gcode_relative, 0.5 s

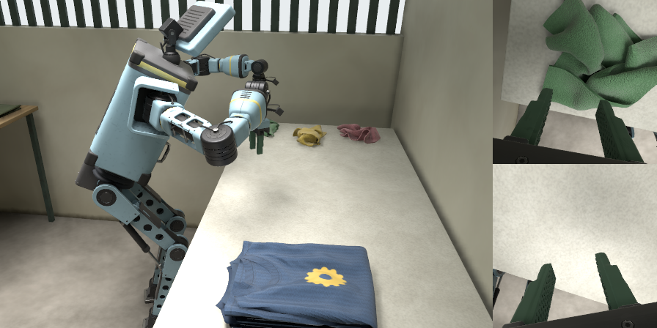R 399 -291 964, 1 0 -100, 27 -96 0, 44. L 549 370 908, -3 -6 -100, -27 -96 6, 48. Base. Camera 102 -1671 1540, 17 90 -41, 98 -18 0

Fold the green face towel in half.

T2 G91 G1 X2.6 Y17.5 Z-23.6 A-1.9 B0.3 C-2.4 S47.8
